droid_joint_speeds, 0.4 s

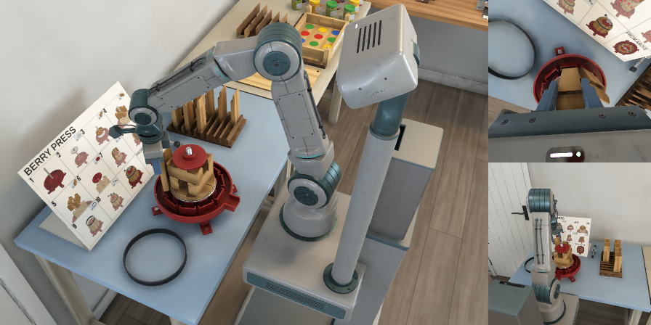R joints 4 13 21 113 -13 54 -11, 482 92 199, 6 -8 -99, 57 -81 10, 39. Torso joints 456. Base. Camera -96 795 1146, 28 -62 -73, -91 -40 0

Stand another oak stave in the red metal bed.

[-0.02, 0.03, -0.01, 0.03, -0.02, -0.06, 0.03, 1.00, 0.000, 0.000, 0.000, 0.000]
